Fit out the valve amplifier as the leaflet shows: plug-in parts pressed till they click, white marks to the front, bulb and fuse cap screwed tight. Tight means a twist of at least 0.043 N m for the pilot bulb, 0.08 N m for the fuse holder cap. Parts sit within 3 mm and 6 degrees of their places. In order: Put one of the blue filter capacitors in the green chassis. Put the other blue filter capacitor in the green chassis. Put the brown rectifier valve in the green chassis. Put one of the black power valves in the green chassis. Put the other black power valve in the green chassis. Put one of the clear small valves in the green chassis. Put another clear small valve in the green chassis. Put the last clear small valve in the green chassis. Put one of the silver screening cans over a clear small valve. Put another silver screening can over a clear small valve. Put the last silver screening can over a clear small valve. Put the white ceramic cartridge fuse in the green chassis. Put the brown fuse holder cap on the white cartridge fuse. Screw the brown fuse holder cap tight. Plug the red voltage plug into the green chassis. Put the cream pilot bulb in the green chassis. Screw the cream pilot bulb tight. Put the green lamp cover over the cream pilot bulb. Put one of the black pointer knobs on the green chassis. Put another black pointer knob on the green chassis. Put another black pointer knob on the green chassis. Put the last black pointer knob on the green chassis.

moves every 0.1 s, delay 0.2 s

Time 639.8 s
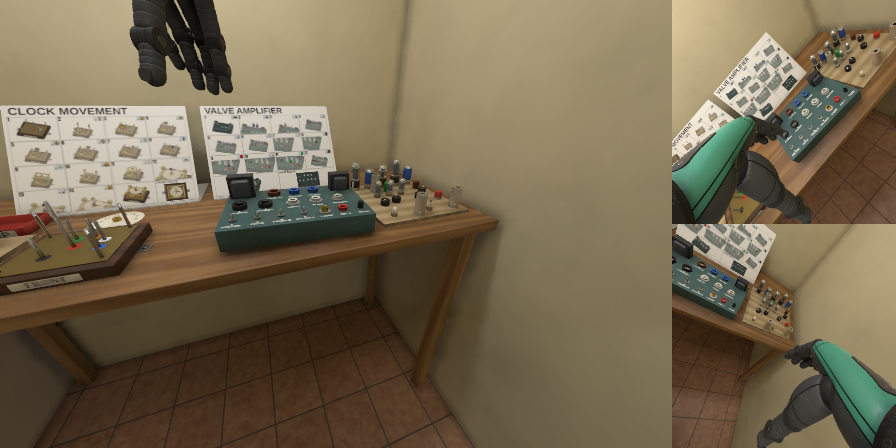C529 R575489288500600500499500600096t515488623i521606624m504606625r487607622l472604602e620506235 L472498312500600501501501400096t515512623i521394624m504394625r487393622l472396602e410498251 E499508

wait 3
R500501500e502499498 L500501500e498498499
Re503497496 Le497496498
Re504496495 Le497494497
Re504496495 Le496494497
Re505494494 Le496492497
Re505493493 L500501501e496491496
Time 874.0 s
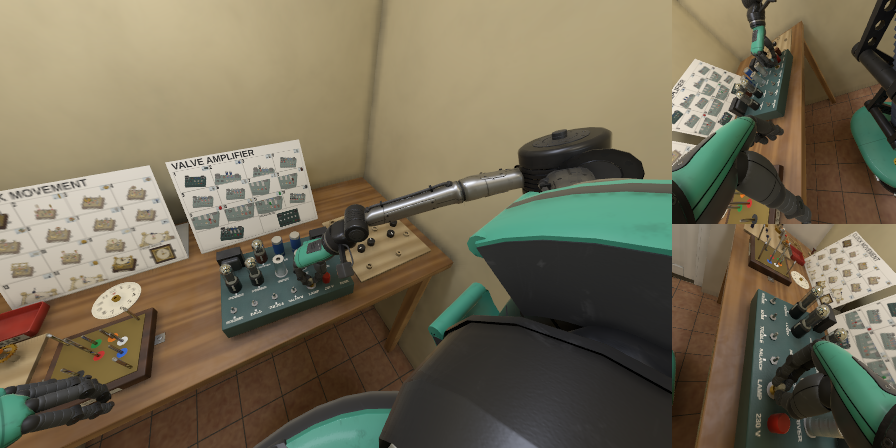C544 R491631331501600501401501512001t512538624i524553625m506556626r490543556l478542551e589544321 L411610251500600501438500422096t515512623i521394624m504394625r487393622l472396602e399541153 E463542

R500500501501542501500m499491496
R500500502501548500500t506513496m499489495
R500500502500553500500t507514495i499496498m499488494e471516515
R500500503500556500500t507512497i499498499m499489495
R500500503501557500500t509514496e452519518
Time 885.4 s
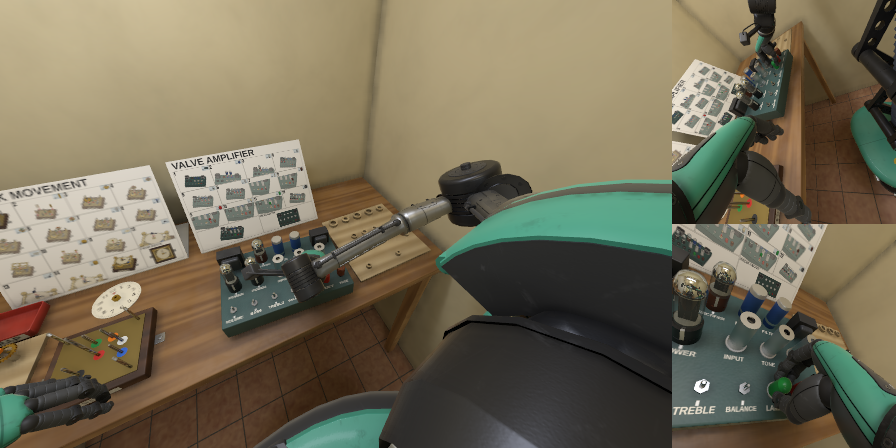C543 R490631330500600507506493600012t515534623i524561625m505562624r490544556l478542550e566560329 L410610251500600501438501422096t515512623i521394624m504394625r487393622l472396602e399541153 E463542

R500502500
R500498500
R500498501
hold
hold
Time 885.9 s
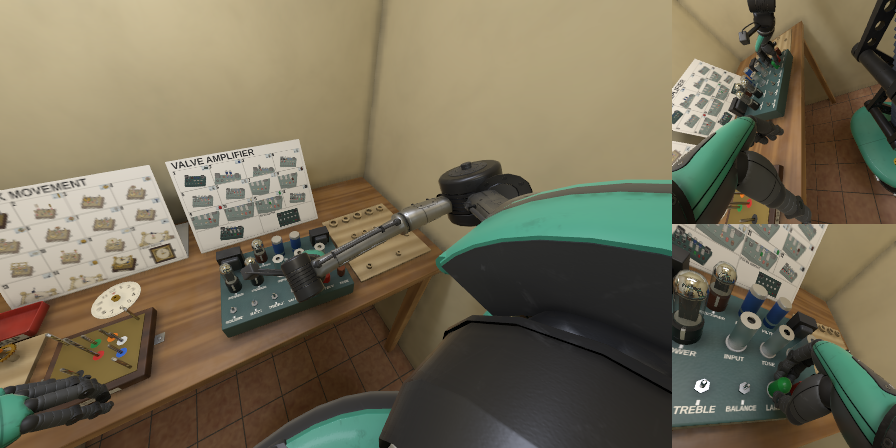C544 R490630330500600506506494600012t515535622i525562625m505563624r490544556l478542550e566560328 L411610251500600501438500422096t515512623i521394624m504394625r487393622l472396602e399541153 E463542

Rt503523491i497488496m500488495
R500500502t501508498i499496499m500496499
Rt500499500i500501500m500501500
hold
Rt500500499i500502500m500502500
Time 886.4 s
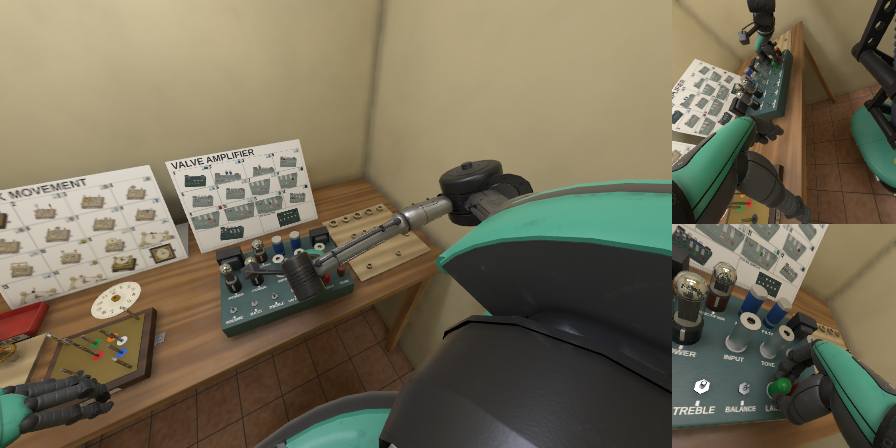C544 R490630330500600506506494600014t514533623i524562625m505563624r490544556l478542550e566560328 L411610251500600501438500422096t515512623i521394624m504394625r487393622l472396602e399541153 E463542

Rt500499500i500502500m500502500
Rt500498500i500503500m500504500
R500498500t500498500i500503500
R501489500t501492500i500505500m501505500r500498504l500498504
R502478501t501492501i500505501m501504501r500499503l500499503e503488502
R506468505500501500500i499504501r500498506l501498505
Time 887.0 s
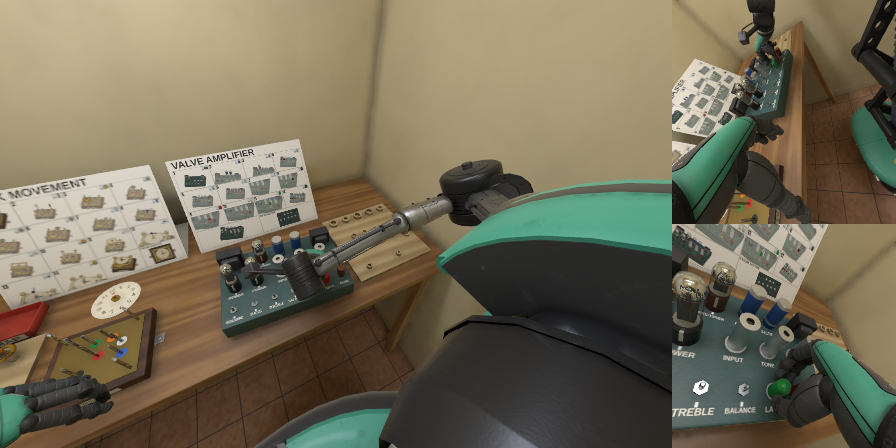C544 R490630330500600506506494600022t514530623i525566625m505568624r490544556l478542550e566560328 L411610251500600501438500422096t515512623i521394624m504394625r487393622l472396602e399541153 E463542

R512465512499502500500t500498501i499502500r500499504l501499503
R525475526499504500500r500500504
R536490538499504500500r500500502l500500502
R543506544498504500500r500500502
R544516546498505500500r500500502l500500502
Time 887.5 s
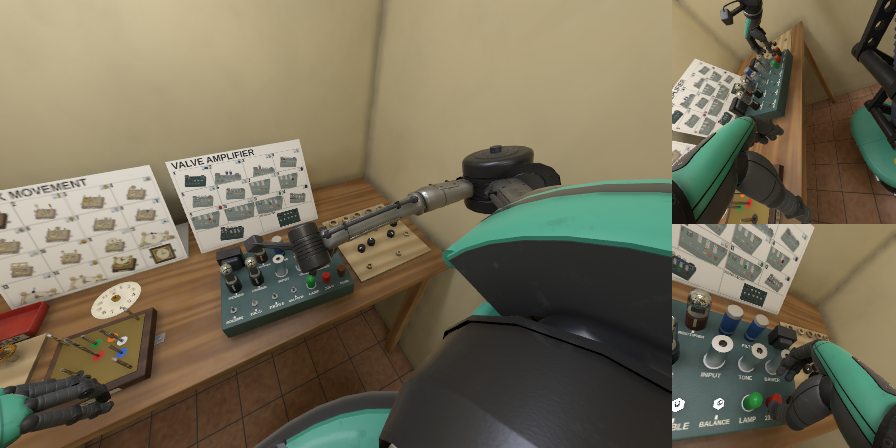C544 R496616336500600505509495599035t515522624i524571625m506571625r490541563l479539556e575552328 L411610251500600501438500422096t515512623i521394624m504394625r487393622l472396602e399541153 E463542

R544520546499505500500r500500502
R544521546500504500500r500499501l501500501
R544521545499504500500r500499501l501500501
R542521543499505500500
R537521538500504500500
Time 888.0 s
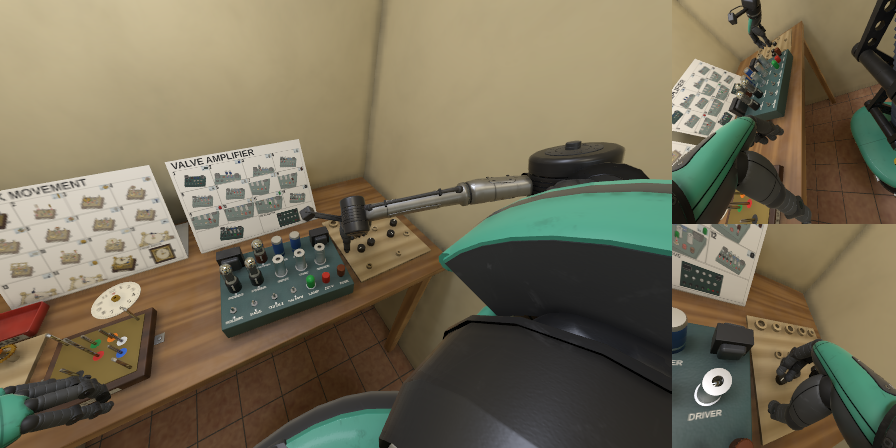C544 R519624359501600502517497598035t515522624i524572625m506571625r490541566l478539559e593547318 L411610251500600501438500422096t515512623i521394624m504394625r487393622l472396602e399541153 E463542

R531522532500503500500
R522522523
R514521515500501500500
R507514507
hold
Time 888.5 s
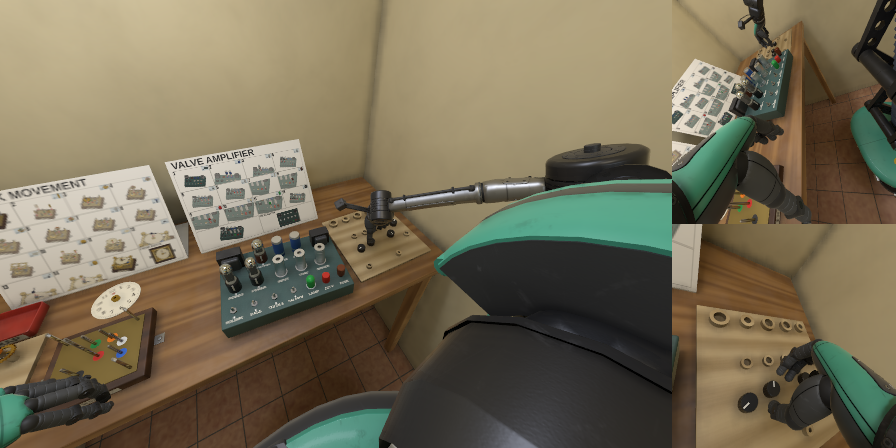C544 R537635377501600500523499597035t515522624i524572625m506571625r490540566l479539559e596547315 L411610251500600501438500422096t515512623i521394624m504394625r487393622l472396602e399541153 E463542

hold
hold
hold
R499503500
R499508500e495501504
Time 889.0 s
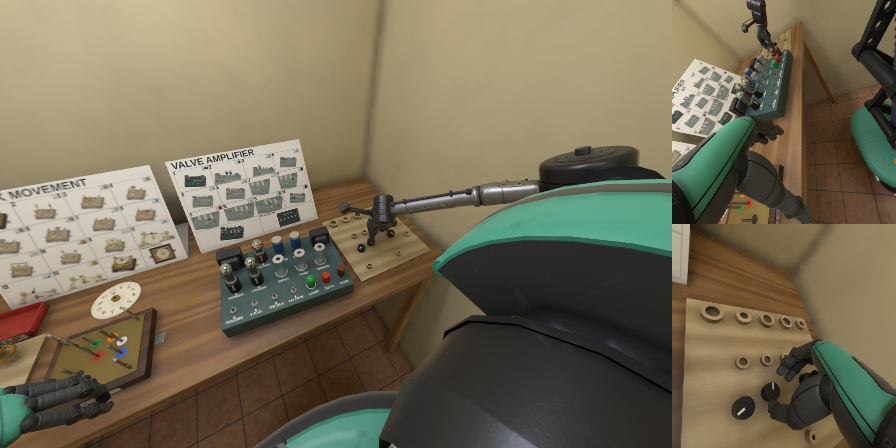C544 R539639379501600501523499597035t515522624i524572625m506571625r490540566l479539559e596548316 L411610251500600501438500422096t515512623i521394624m504394625r487393622l472396602e399541153 E463542

R499513500e494501505
R499514500
R500511500
hold
hold
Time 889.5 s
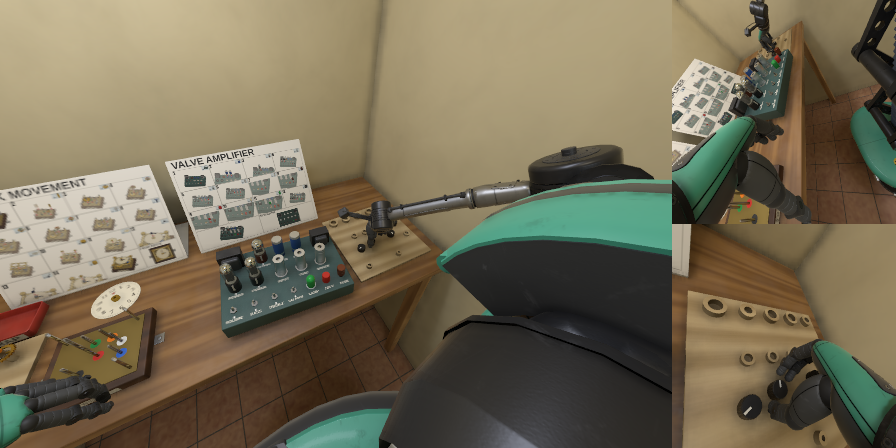C544 R539644379501600501523499597035t515522624i524572625m506571625r490540566l479539559e593548317 L411610251500600501438500422096t515512623i521394624m504394625r487393622l472396602e399541153 E463542

hold
Rt500506500i500495500m501494500
Rt500511500i500490500m501490500
Rt500504499i500499500m500498499
Rt501513497i499494499m499494498r500500498l500500498
Rt502522492i499491497m499490495r500500497
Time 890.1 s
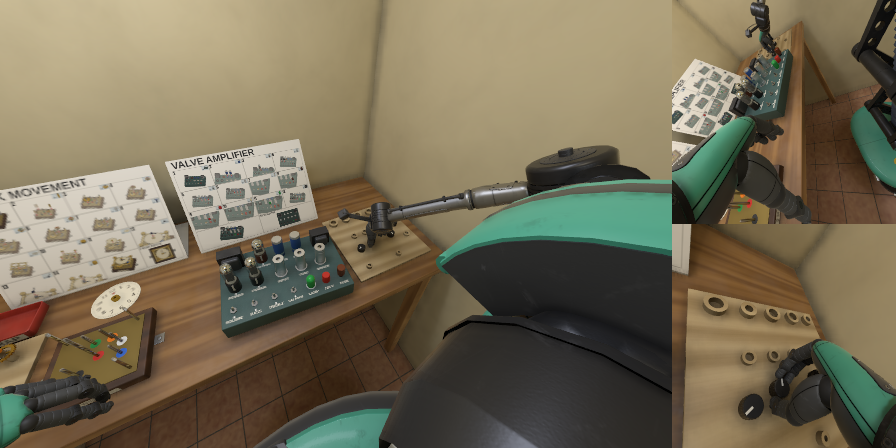C544 R538644379501600501523499597021t515529625i524565625m507565626r490540566l479539559e593549318 L411610251500600501438500422096t515512623i521394624m504394625r487393622l472396602e399541153 E463542

Rt502525491i498487496m499486495r500500497l500500497
R500495500t502520493i499490497m500488495r500500497
R500487500t501515496i499492498m500490497r500500497l501501498
R500477500500497500500t501515495r500500497l501501498
R500469499500493500500t501516495r500500497l500501498
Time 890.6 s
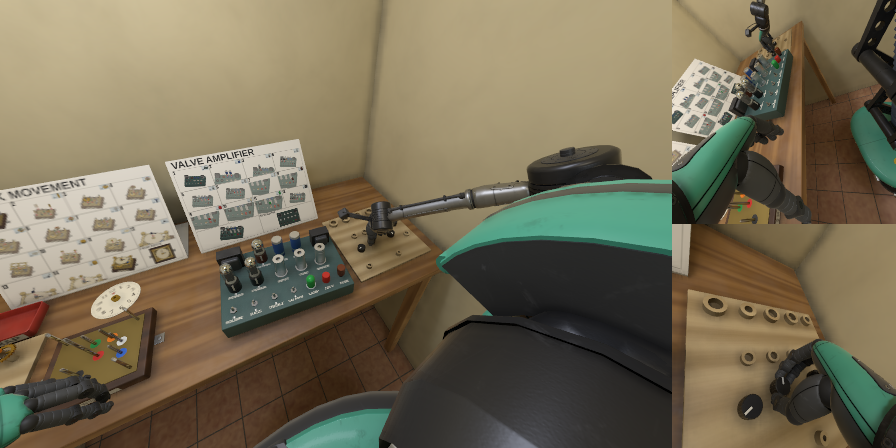C544 R538643379501600501523499597017t515532623i524564625m506564625r490540562l479539556e593549317 L411610251500600501438500422096t515512623i521394624m504394625r487393622l472396602e399541153 E463542

R497462498500486500500l500500498
R492458494500477500500t501517494m500490496r500501497l500500498
R484458488500470500500t501520493i498490497m500489495l500501498
R474465481500465500500t502523491i498489496m500487494
R465474475500461500500t502524491i498488496r499501499l500501499
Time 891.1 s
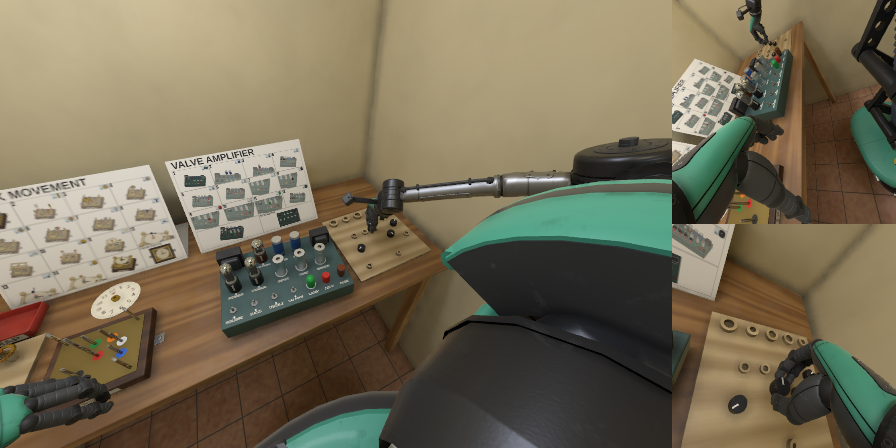C544 R536625377501600501498499600017t515532624i524564625m506564625r490541558l479541553e601543311 L411610251500600501438500422096t515512623i521394624m504394625r487393622l472396602e399541153 E463542

R460484471499460500500
R458491470499461500500i498489496r500501499
R457496469499461500500
R457497469500461500500
R456497468500460501500
